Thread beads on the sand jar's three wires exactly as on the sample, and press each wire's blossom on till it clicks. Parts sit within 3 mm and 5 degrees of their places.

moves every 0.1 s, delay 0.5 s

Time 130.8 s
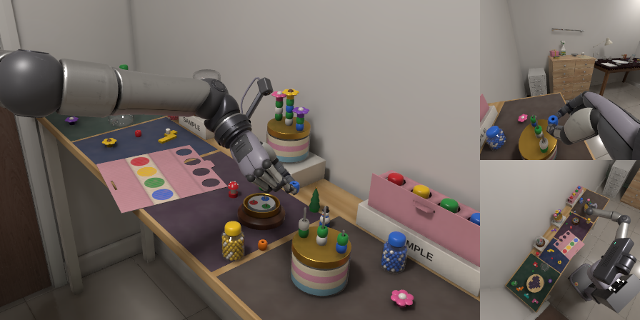C528 R521607430573568499499500400004t513528604i513552605m506538553r492536547e430558414

hold
hold
hold
hold
hold
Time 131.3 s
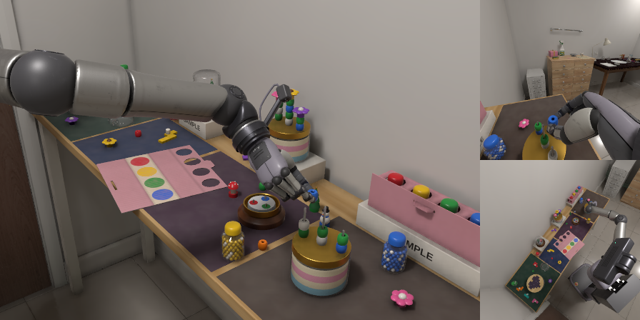C528 R526609428573568498498500400004t513528604i513552605m506538553r492536547e432559416

hold
R498498501
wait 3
R505501500
R512502500
R515504500
R515504501
R510504500
R505504500
R501505500
R500507501
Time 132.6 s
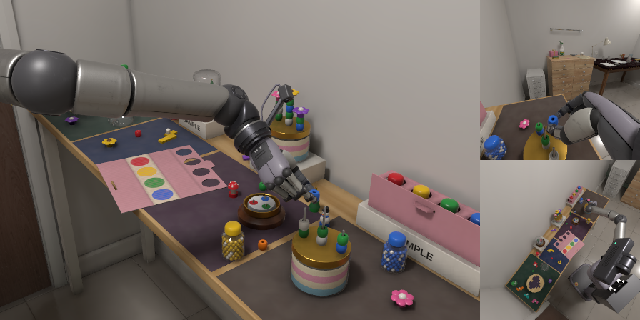C528 R527609428573568498498500400004t513528604i513552605m506538553r492536547e433559418

R499512501
R499519501
R499524500
R499525500
R499518500
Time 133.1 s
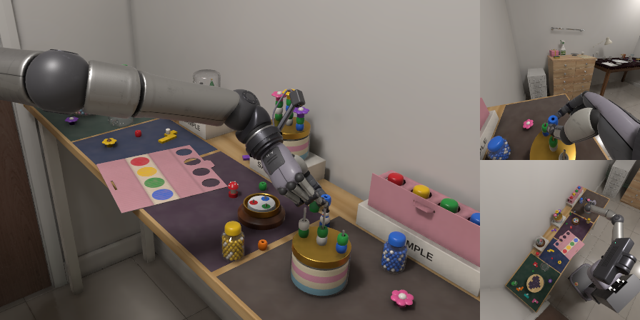C528 R531611428573568498498500400004t513528604i513552605m506538553r492536547e435561421

R499511501t502510497i502491497
R498505501t500504499i500497499
Rt500499500i500501500
R499501500t500498500i500502500
R499500500t500496500i500503500
